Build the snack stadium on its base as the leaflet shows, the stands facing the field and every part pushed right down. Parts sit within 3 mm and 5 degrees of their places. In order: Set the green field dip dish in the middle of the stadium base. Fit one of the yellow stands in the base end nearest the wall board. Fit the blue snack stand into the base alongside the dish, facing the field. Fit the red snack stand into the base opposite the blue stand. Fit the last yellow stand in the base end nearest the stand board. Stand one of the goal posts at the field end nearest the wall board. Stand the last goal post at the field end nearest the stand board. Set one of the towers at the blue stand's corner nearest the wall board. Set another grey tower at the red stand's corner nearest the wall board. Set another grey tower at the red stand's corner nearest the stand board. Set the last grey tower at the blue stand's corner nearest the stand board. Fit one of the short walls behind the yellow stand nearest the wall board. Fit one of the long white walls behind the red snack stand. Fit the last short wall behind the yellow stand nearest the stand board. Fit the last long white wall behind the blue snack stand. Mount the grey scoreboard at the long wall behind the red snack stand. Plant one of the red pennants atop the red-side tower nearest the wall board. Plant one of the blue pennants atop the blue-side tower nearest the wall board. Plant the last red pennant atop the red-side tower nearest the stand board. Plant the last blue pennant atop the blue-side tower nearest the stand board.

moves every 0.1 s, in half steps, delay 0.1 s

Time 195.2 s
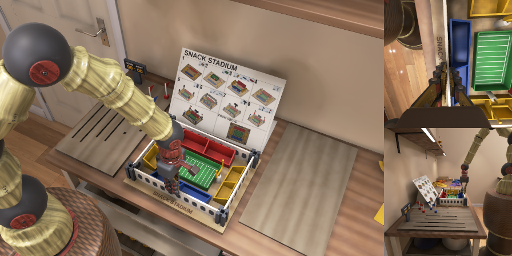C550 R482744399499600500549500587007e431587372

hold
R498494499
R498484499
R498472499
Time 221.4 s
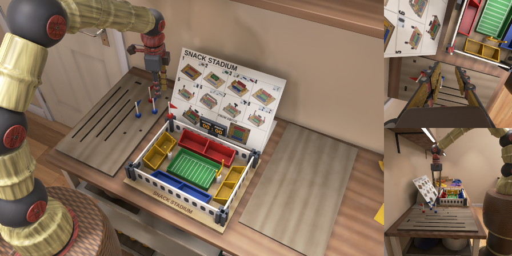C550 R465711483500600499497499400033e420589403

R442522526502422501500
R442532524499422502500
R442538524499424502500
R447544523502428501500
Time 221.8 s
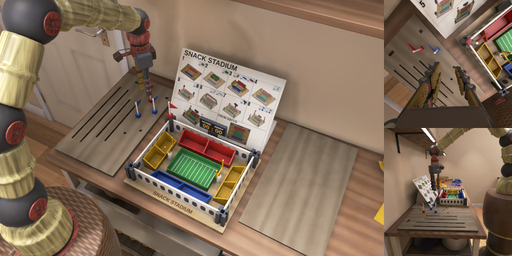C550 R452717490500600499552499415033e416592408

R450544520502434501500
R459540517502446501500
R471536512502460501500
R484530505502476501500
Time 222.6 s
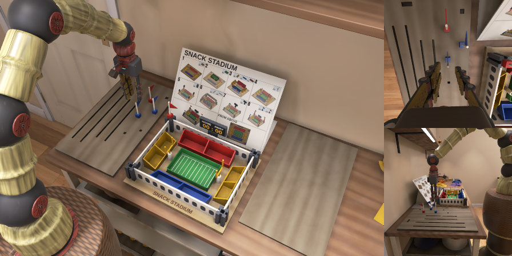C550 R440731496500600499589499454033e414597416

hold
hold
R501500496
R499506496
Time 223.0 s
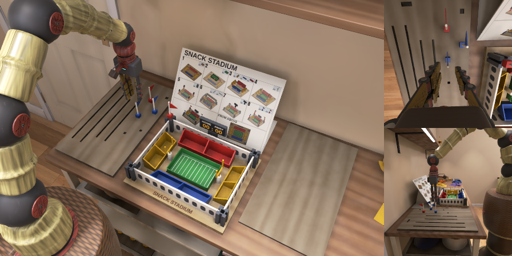C550 R440731496500600499589499454033e414597416

R499524496
R501546496
R501566496
R501576498
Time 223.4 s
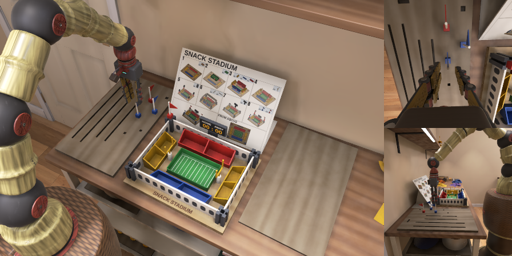C550 R440739495500600499589499454033e415602420

R501574498502500501500
R501564496
R501544496
R499522496
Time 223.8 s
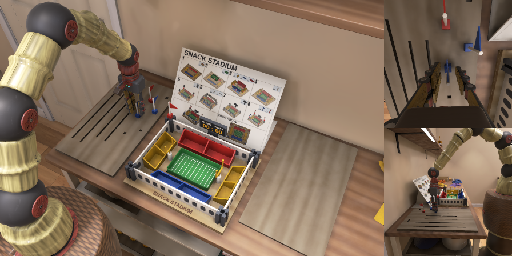C550 R440755495500600499589500454033e418610426

R499506498
hold
hold
R501498498500500500467
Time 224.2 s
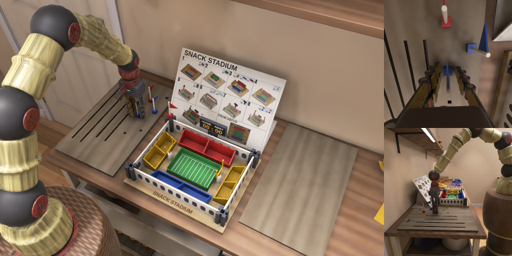C550 R440757495500600500589500454033e418610427

hold
R501496496
hold
hold
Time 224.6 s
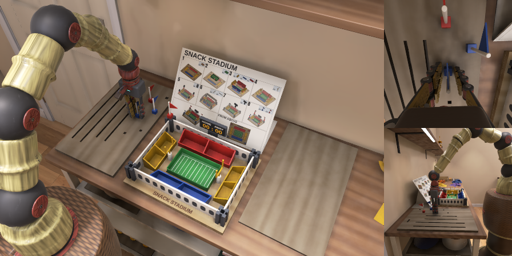C550 R440757495500600500589500454020e418610427

hold
hold
hold
hold
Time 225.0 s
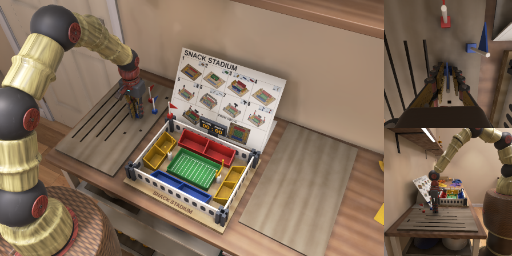C550 R440757495500600500589500454017e418610427

hold
R501484498
R501470498
R502460494500502500500
R502458488500506500500
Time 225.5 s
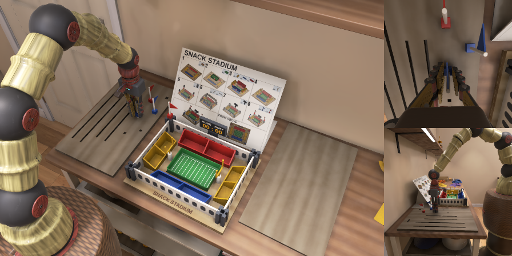C550 R440754495500600499588500453017e417608424

R502456473500516500500
R502456453500526500500
R504456426500542500500
R506456406499556502500
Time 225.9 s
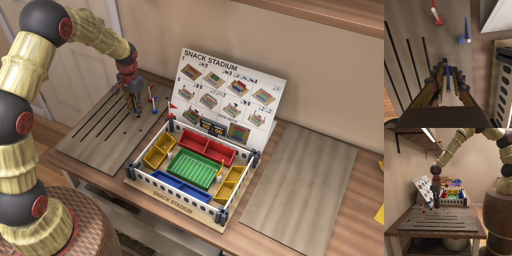C550 R440745488500600500580500441017e415599415

R507458387499568502500
R508460379498576501500
R509464375498578501500
R507468375498578501500
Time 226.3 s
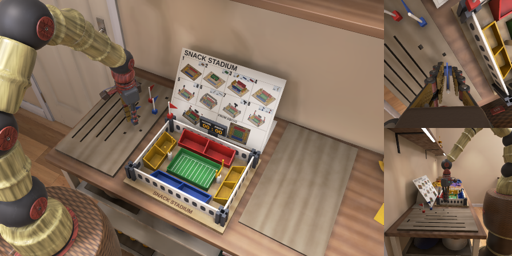C550 R441737467500600501547501412017e414590401

R507472375498578501500
R509478375496576501500
R509486383496570501500
R506494397496564499500
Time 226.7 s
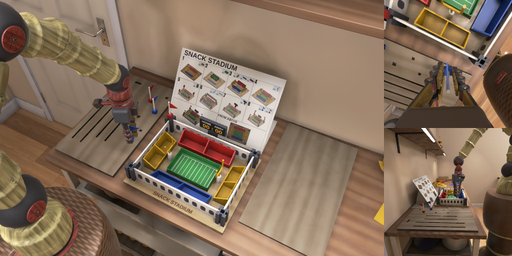C550 R442731438499600501484501401017e408581377

R506502420498550499500
R504508440498536499500
R504510466498522499500
R503510484498510499500
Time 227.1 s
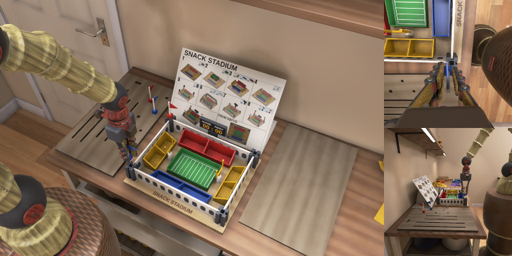C550 R443732423500600501454501411017e406579371

R500506494
R499500496
hold
hold
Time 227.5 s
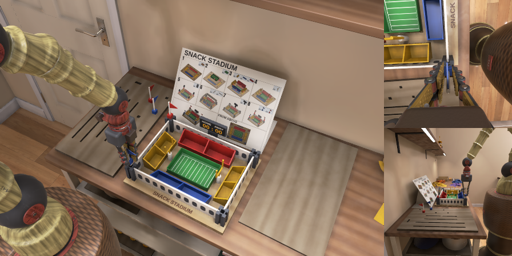C550 R443734421500600500450500413017e407580371

R501498498
R502502499
R502504499
R501506496
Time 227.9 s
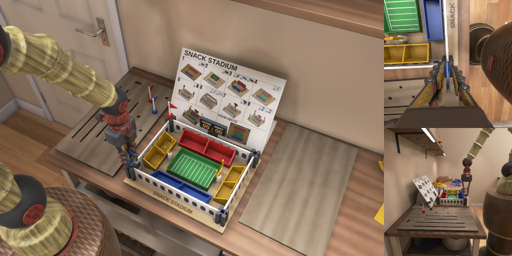C550 R443734421500600500450500413017e407580371

R499506496
R499506498
R501506498
R501508498
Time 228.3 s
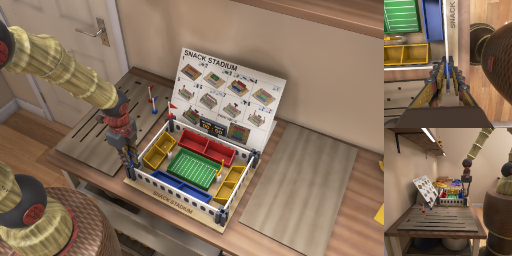C550 R443736421500600500450500413017e408581373

R501510498
R501508498
R501506496
R499506496
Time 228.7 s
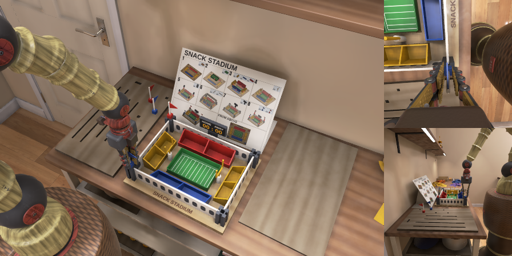C550 R443738421500600500450500413017e409582374

R499508496
R499510496
R501498498
hold
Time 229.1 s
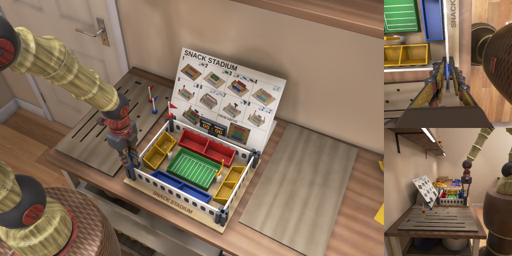C550 R443738421500600500450500413017e410582375

hold
hold
hold
hold
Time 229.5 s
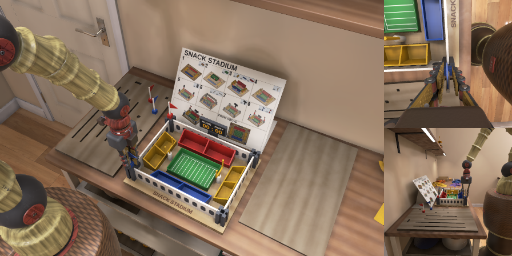C550 R443738421500600500450500413017e410582375

R499498496500500500512
hold
hold
hold
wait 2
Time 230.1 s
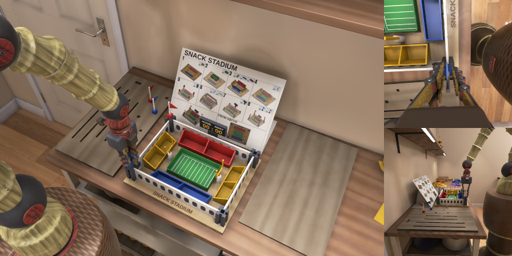C550 R443739421500600500450500413022e410582375

hold
hold
R501488498
R501466498
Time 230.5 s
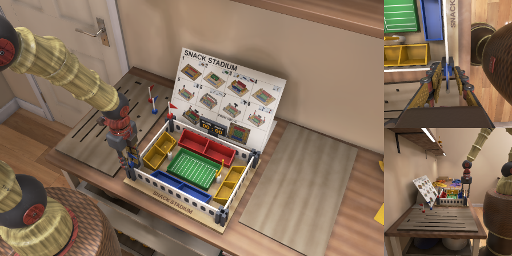C550 R443738421500600500450499413029e409581374

R501442498
R501424496
R501416498500498500500
R499414502
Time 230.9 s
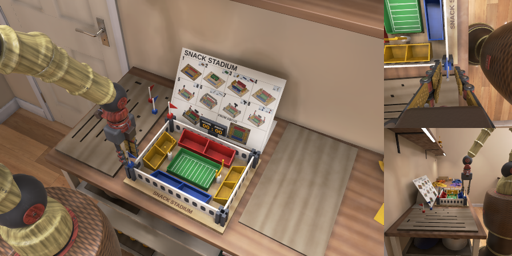C550 R443728421500600500450500413029e404578367

R501422511499494502504
R504438528499486502500
R506456550498476501500
R507472573498464501500
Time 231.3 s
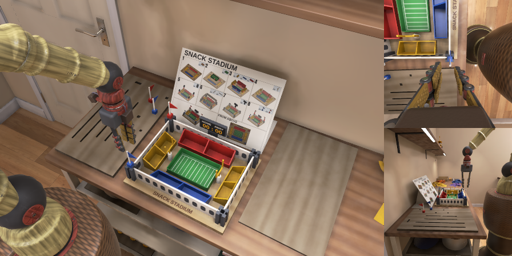C550 R443711425500600500457500410030e399574360

R507484592500456500500
R508496605502450501500
R508504611502444501500
R509514614502442501500
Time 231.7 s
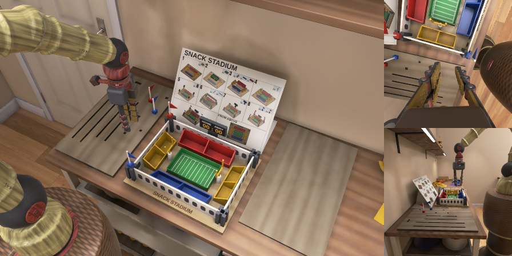C550 R446709447500600499490499401033e406577376

R509522614502444501500
R508528616502444501500
R508530616504442499500
R508534616504442499500
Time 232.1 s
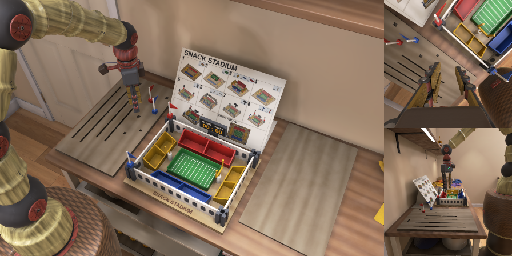C550 R448714472500600498532498405033e413585397

R509534614504444501500
R511534614504444501500
R512534612504444499500
R508534603502448499500
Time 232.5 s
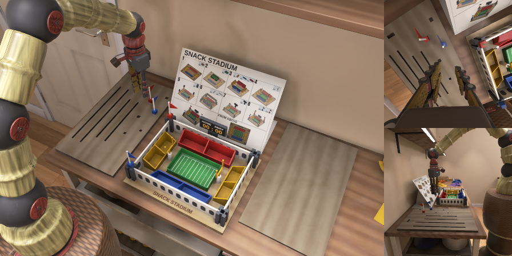C550 R450721494499600498564499424033e418594413

R507530588504456499500
R505524564504468499500
R506518542504478499500
R504514520502488501500
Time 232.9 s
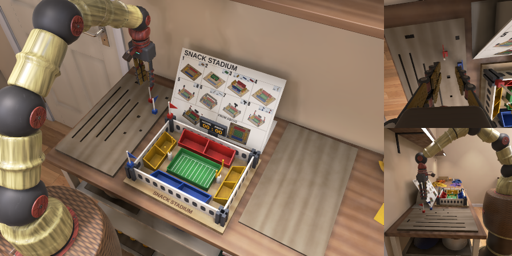C550 R452729515500600499587499450033e421608429

R502508507502494501500
hold
R501498498
hold
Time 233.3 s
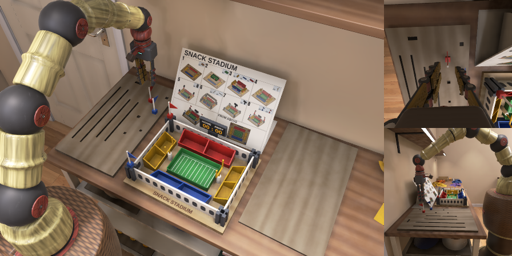C550 R452731517500600499589500454033e421610430

hold
R501502498
R501510498
R501532498
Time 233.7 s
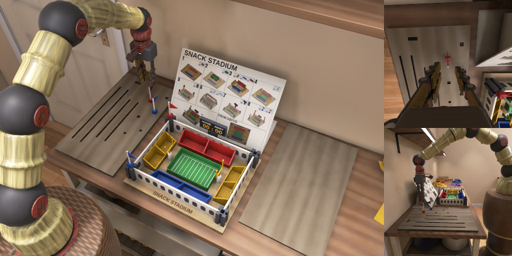C550 R452732518500600499589500454033e421611431

R501552498
R501570496
R501576496
R501572496
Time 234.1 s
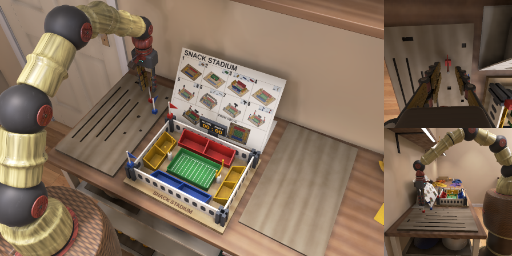C550 R452743518500600499589500454033e422616434

R501560496
R499538496
R499518496
hold
